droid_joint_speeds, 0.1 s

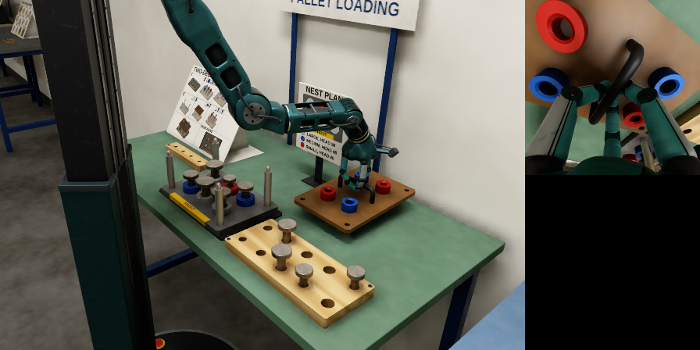R joints -14 23 66 17 -53 152, 552 147 906, 0 0 -100, -81 -59 1, 0, tips 0 -8 152, 5 3 153, -6 3 152. Torso joints 841. Base. Camera 223 -992 1511, 5 89 -45, 100 -4 1

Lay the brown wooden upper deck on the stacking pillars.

[0.44, -0.01, 0.50, 0.27, -0.63, -0.44, 0.82, 0.000, 0.000, 0.000, 0.000, 0.000, 0.000, 0.000, 0.000, 0.000, 0.000, 0.000, 0.000, 0.00]
